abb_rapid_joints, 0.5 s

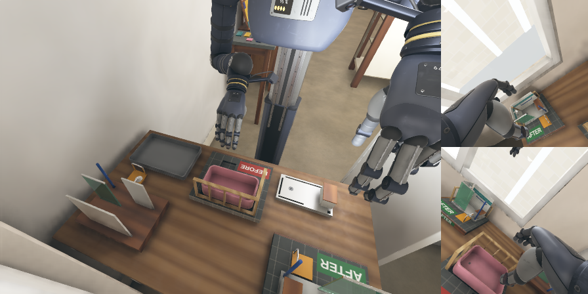R joints -14 13 -38 132 -22 -61 25, 385 -35 1062, 33 9 -94, 90 27 34, 82, tips 15 -1 124, 21 94 125, 4 96 125, -12 96 122, -28 97 106. L joints 58 46 -42 118 46 -101 55, 537 224 1266, 0 -1 -100, -99 -12 0, 81, tips 15 2 124, 24 -92 125, 6 -96 125, -10 -40 66, -21 -39 60. Torso joints 923. Base. Camera 784 134 1487, -60 -33 -73, -47 88 -1
T_ROB_R: MoveAbsJ [-13.8,13.0,-38.3,132.3,-21.7,-60.9,25.1], vmax, fine, tool0;
T_ROB_R: g_MoveTo 81.6;
T_ROB_R: Set_thumb [15.2,-1.5,124.4];
T_ROB_R: Set_index [21.0,94.4,125.5];
T_ROB_R: Set_middle [4.0,95.7,125.3];
T_ROB_R: Set_ring [-12.5,96.1,121.6];
T_ROB_R: Set_little [-28.2,96.8,106.2];
T_ROB_L: MoveAbsJ [58.1,45.9,-42.3,118.4,45.8,-101.5,55.0], vmax, fine, tool0;
T_ROB_L: g_MoveTo 80.6;
T_ROB_L: Set_thumb [15.2,1.7,124.3];
T_ROB_L: Set_index [23.8,-92.3,125.4];
T_ROB_L: Set_middle [5.9,-95.6,125.3];
T_ROB_L: Set_ring [-10.2,-39.7,66.0];
T_ROB_L: Set_little [-21.3,-39.1,60.0];
Set_torso [922.7];
Set_base [0.0,0.0,0.0];

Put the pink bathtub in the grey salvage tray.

T_ROB_R: MoveAbsJ [-18.1,12.7,-36.9,113.2,-30.3,-39.9,35.5], vmax, fine, tool0;
T_ROB_R: g_MoveTo 40.7;
T_ROB_R: Set_thumb [15.1,20.2,124.4];
T_ROB_R: Set_index [21.0,73.7,125.5];
T_ROB_R: Set_middle [4.0,72.9,125.3];
T_ROB_R: Set_ring [-12.5,74.2,121.7];
T_ROB_R: Set_little [-27.2,75.6,109.1];
T_ROB_L: MoveAbsJ [52.6,48.2,-52.5,127.1,34.9,-111.4,81.3], vmax, fine, tool0;
T_ROB_L: g_MoveTo 70.6;
T_ROB_L: Set_thumb [15.2,-7.1,124.4];
T_ROB_L: Set_index [23.8,-88.8,125.4];
T_ROB_L: Set_middle [5.9,-91.2,125.3];
T_ROB_L: Set_ring [-10.2,-40.7,66.0];
T_ROB_L: Set_little [-21.3,-39.1,59.0];
Set_base [-0.2,0.0,0.0];
